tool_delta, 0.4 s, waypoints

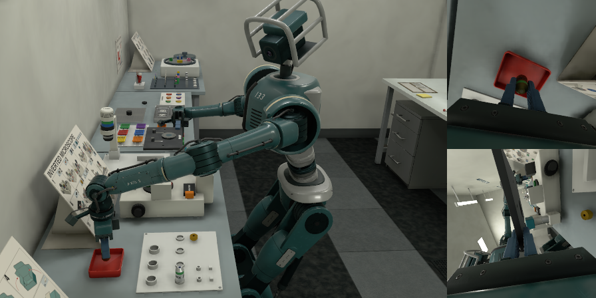R -176 666 1763, 6 1 -100, -1 100 1, 10. L -324 791 1079, 0 100 2, -29 -2 96, 23. Base. Camera 847, 1 39 92, 100 -3 0

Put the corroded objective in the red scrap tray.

R500498501503500498490 L498499520500500500491 B500500500
